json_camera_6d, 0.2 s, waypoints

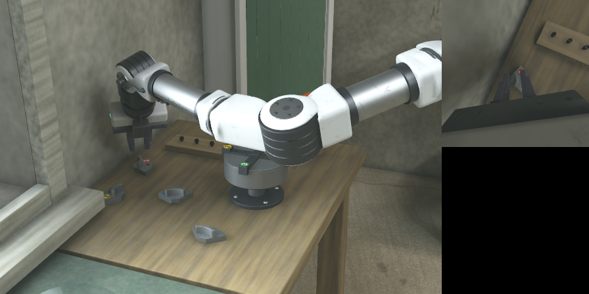R -174 -7 1497, -8 60 80, 97 -13 19, 22. Base. Camera 687, -3 -90 -43
{"arm": {"position": [-0.174, -0.007, 1.497], "rotation": [-0.211, -0.794, 0.571, 0.974, -0.126, 0.186], "gripper": 0.022}, "base": [0.000, 0.000, 0.000]}

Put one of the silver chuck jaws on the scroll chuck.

{"arm": {"position": [-0.174, -0.007, 1.498], "rotation": [-0.212, -0.794, 0.569, 0.974, -0.125, 0.189], "gripper": 0.022}, "base": [0.000, 0.000, 0.000]}
